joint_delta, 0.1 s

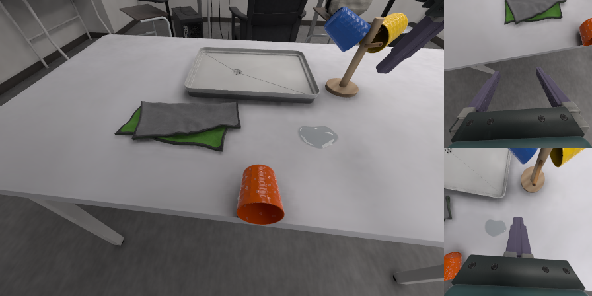R joints -30 50 44 109 -128 88 27, 235 -496 138, 28 -17 -95, -62 -78 -4, 0. L joints 19 43 -31 122 -127 75 -4, 347 115 137, 35 -43 -83, -77 -64 1, 80. Torso joints 567. Camera 161 -48 298, 51 -40 -76, -62 -79 0

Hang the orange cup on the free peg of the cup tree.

R475491512512560459355540
